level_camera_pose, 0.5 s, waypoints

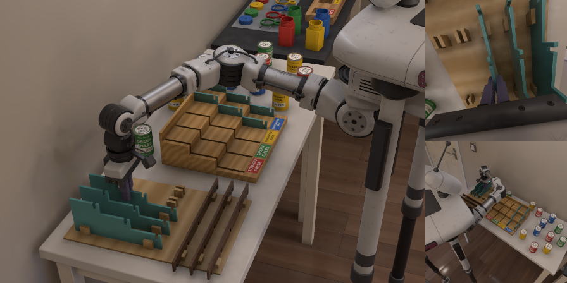R -248 989 1194, 0 100 0, -32 0 -95, 6. Base. Camera 1056, -2 57 82, 100 3 0
R438747548500600500468500405006 B500500500

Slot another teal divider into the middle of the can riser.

R438742548500600500468500405000
